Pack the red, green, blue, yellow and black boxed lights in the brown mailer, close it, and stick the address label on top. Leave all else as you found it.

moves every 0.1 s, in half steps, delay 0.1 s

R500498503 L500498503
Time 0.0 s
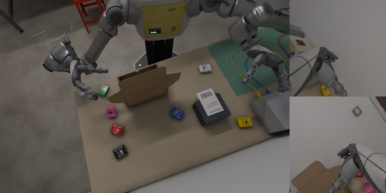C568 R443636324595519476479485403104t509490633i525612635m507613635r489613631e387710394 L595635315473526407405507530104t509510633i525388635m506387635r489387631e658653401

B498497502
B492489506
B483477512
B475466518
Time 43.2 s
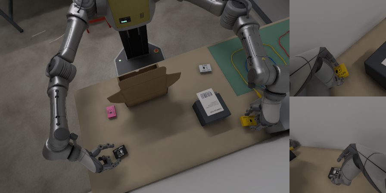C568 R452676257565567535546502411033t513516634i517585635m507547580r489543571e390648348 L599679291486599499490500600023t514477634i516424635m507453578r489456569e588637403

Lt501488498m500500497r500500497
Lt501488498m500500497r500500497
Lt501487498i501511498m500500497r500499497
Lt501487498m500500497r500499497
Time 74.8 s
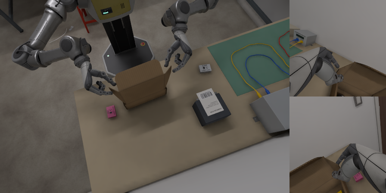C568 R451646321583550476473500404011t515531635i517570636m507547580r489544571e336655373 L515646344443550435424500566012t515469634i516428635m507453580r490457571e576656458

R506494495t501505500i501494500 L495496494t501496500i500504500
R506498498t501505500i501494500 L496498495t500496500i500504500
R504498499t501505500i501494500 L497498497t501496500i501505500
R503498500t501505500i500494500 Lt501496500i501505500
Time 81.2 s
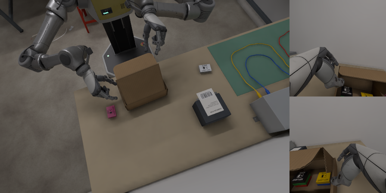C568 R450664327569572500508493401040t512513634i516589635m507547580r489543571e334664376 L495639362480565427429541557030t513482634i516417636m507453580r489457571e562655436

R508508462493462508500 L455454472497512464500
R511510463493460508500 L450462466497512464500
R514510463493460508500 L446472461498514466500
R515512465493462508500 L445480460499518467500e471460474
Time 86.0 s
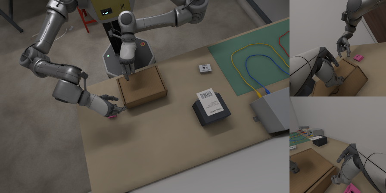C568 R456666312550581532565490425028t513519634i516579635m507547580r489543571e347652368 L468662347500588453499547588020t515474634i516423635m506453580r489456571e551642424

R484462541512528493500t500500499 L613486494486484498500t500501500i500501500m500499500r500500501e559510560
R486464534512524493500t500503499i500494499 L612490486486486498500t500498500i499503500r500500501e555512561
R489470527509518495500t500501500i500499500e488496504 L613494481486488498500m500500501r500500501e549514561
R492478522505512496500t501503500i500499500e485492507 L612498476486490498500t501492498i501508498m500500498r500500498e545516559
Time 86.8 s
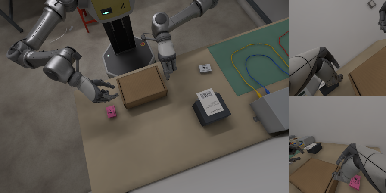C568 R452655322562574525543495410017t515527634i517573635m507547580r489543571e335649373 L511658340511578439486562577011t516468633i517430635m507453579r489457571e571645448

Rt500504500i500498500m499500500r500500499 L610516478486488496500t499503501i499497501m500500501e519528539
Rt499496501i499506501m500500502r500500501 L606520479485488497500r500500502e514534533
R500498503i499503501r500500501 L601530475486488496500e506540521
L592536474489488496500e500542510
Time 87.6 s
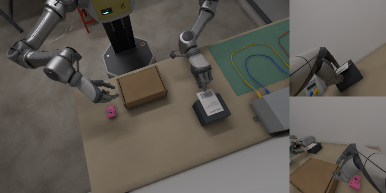C568 R452655322562574525543495410015t515529634i516572636m507547580r489543572e335649373 L552669328524568430478574564014t515471634i516428636m507453580r489456572e575657459

hold
hold
hold
hold
L502496490t501496500i500504500
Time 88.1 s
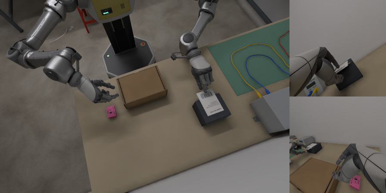C568 R452655322562574525543495410015t515529634i516572636m507547580r489543572e335649373 L552670328524567430478574564014t515471634i516428636m507453580r489456572e575658458

L506496479t500495499i500505499r500500499
L508498475t500498500i500502500r500500499
L508498478t500497500i500503500r500501500
L506496488t500497500i500504500r500500501
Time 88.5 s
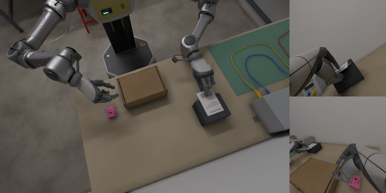C568 R452655322562574525543495410015t515529634i516572636m507547580r489543572e335649373 L554670324524567430478574564009t516467634i516432635m507453580r489457571e574658456

L500494497t501496500i501506500
Lt501496500i501506500
L498496504i501505500
Lt500497500i500505500
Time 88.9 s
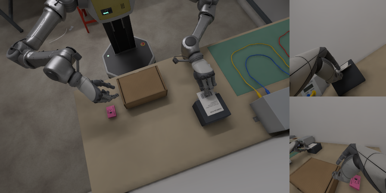C568 R452655322562574525543495410015t515529634i516572636m507547580r489543572e335649373 L554669322524567430478574564001t516463634i517438636m507453580r489457572e573659455

Lt500496500i500505500
Li501505499
L500498503t500499500i501503499
Lt501493497i502509496m500500498r500500498
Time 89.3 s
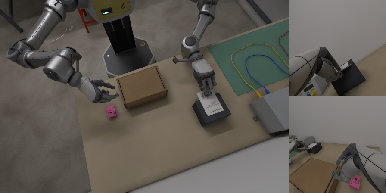C568 R452655322562574525543495410015t515529634i516572636m507547580r489543572e335649373 L554669323524567430478574564000t517461634i517441636m507453580r489457572e574658455

L498496501t501487495i502515494m500500496r500500497
L498482501t501484494i503518493r500500497
L497470503t501488496i503518493m500500497r500500497
L497460505t500489496m500500497r500500497
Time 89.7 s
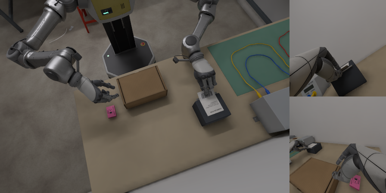C568 R452655322562574525543495410015t515529634i516572636m507547580r489543572e335649373 L554668322524567430478574564000t518456633i519443635m507453577r489456569e574658455

L496452508497500500500t500489496m500500497r500500497e502474496
L497440513496500498500t500489496m500500497r500500497e503468497
L494432515493500498500t500489496m500500497r500499497e504470502
L494422518492500496500t501488496m500500497r500499497e504468502
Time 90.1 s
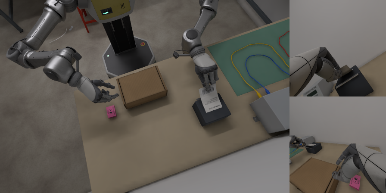C568 R452655322562574525543495410015t515529634i516572636m507547580r489543572e335648373 L554657324524566429479575562000t518456633i518445635m507453573r489456565e574653455

L494420521492500496500t501488496m500500497r500499497e504470502
L494430518492500496500t501488496m500500497r500499497e503474500
L496448514493500498500t501488496m500499498e502482499
L498470507t501488496m500499498r500499499
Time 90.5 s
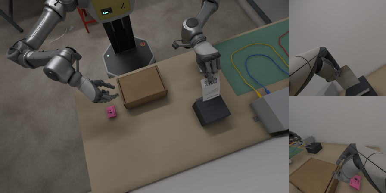C568 R452655322562574525543495410015t515529634i516572636m507547580r489543572e335648373 L553643327526561425480579558000t517457633i518445635m507453569r489455561e576646457

Lt500488496r500499499
Lt500488496
Lt500488495
L497498503t500488495
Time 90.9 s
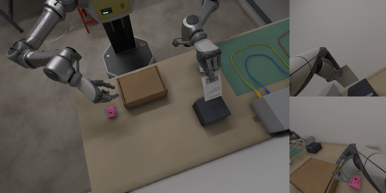C568 R452655322562574525543495410015t515529634i516572636m507547580r489543572e335648373 L552640327526560425480580557000t517456633i518445635m507452568r489454560e576645457

L487498506500508500500t500488495
L473500509500518500500t500488496
L460500511500528500500t500488496
L452500511498534501500t500488496
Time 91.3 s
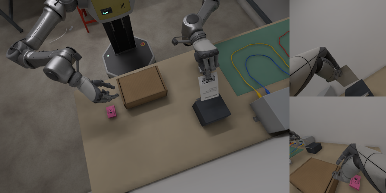C568 R452655322562574525543495410015t515529634i516572636m507547580r489543572e335648373 L550641328522560423484580558000t517457633i518445635m507452568r489454560e577645459

L445500511498538501500t500488495
L442502511500540500500t500488495
L440500512500540500500t500488495
L442500511500540500500t500488496
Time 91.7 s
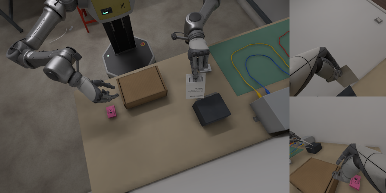C568 R452655322562574525543495410015t515529634i516572636m507547580r489543572e335648373 L538641330502560420499580560000t517457633i518445635m507452568r489454560e578646462

L442502511498542501500t500488496i502514494
L442500511498542501500t500488496
L444502510498540501500t501488495
L441500509500540500500t501488495
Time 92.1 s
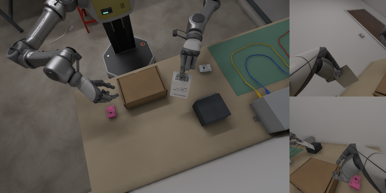C568 R452655322562574525543495410015t515529634i516572636m507547580r489543572e335648373 L524642332477560423518580557000t517457633i518445635m507452568r489454560e578649462

L441500509500542500500t501488496
L441500509500542500500t500488496
L441502506500540503500t500488496
L441500506500540503500t500488496
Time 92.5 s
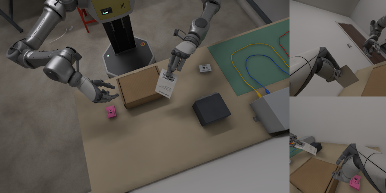C568 R452655322562574525543495410015t515529634i516572636m507547580r489543572e335648373 L511642334456560433533580550000t517457633i518445635m507452568r489454560e576649458

L441500506500540500500t500488496e476504455
L442500508500540500500t500488496e473502447
L439502508500540500500t500488495
L439500508500540500500t500488495
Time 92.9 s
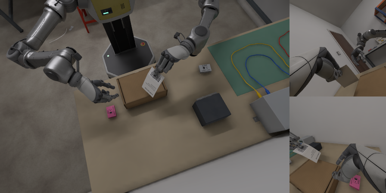C568 R452655322562574525543495410015t515529634i516572636m507547580r489543572e335649373 L498643335439559448545581538000t517457633i518445635m507452568r489454560e572650450

L439506508500540500500t500488496
L443512505501538502500t500488496
L453526505501530502500t500488496
R504498505500502500500 L468540505500522500500t500488496
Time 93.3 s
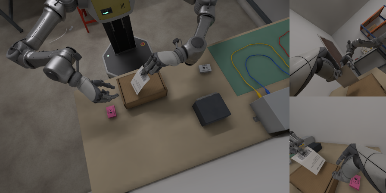C568 R452655322562574525543495410015t515529634i516572636m507547580r489543572e335648373 L486645337427559466553581525000t517457633i518445635m507452568r489454560e565649439

R519502518503508503500 L491548508498512501500t500488496
R540508534505514503500 L510550510t500488495
R562520548507518505500 L524548511500500503500t500488495
R573532552507518505500 L530544512t500488495
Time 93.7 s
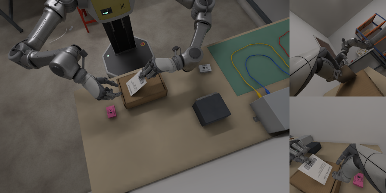C568 R457657326563575523537498407015t515529634i516572636m507547580r489543572e337649372 L485655338424558471555581520000t517456633i518445635m507452568r489454560e562655436

R561540538505512503500 L526544510t500488496
R542544523 L519540508t500488496
R519542511500502500500 L507524505t500488496
R507532505 Lt500491497i502511496
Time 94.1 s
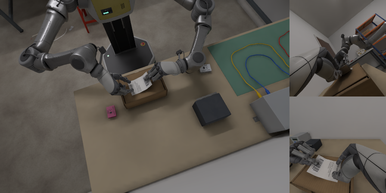C568 R468664332562575521530502405015t515529634i516572636m507547580r489543572e346655369 L489663340423557471554582520000t517457633i518445635m507452568r489454560e563660439

R500518503 Lt500497499i501504499
R500510503 Lt500501500i500499500
hold
Ri499501500 Lt500501500
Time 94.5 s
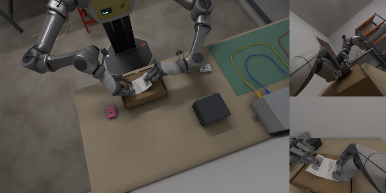C568 R469668332563575520529501404015t515529634i517572635m507547580r489543572e347658369 L489664340424558471554582520000t517457633i518445635m507452568r489454560e563661439

Lt500501500i500499500
Lt499503500i499497500
Ri499502500 Lt499509500i499490500m500501503r500501503
Lt498513500i498489500m500500505r500502506
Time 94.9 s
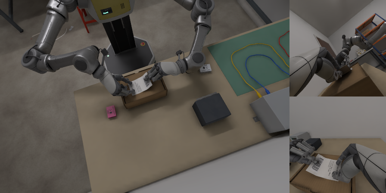C568 R469668332563575520529500404015t515529634i517572635m507547580r489543572e347658369 L489664340424558471554582520000t517460633i518443635m507452568r489454560e563661439

Lt498513500i499490500m500503506r500502508
Lt498511501m500501507r500502507
Rt500507499i500494499m500500498r500500498 Lm500499504r500501505
Rt501513497i502488497m500500496r500500497 Lm500499504r500500503
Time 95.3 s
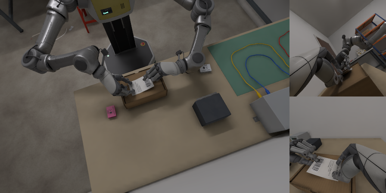C568 R469668332563575520529501404015t515529634i517572635m507547580r489543572e347658369 L489664340423558471554582520013t515472633i517431635m507454576r489457569e563661439

Rt501516496i502484496r500500497 L501498502
Rt500509498i501491498m500500497r500500497 L501496502m500500502
Rt498488503i498511503m499500502r500500502 Lt500502501m500500502
Rt497483504r500500503 L498494501
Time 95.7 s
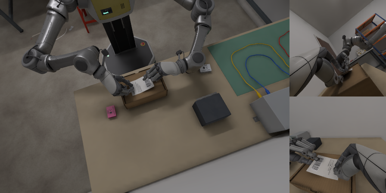C568 R469669332563575520529501404000t518543631i518559632m507547576r489544568e347658369 L489664340424558471554582521016t515474634i517431635m507453578r489456571e563661439

Rt496480504i498513503 Lt500500501
Rt497485502i498510502m500500502 L498494501t500499500
Rt498488501i499508501 L498496501t500498500
Ri499507501 L498494501t501497500
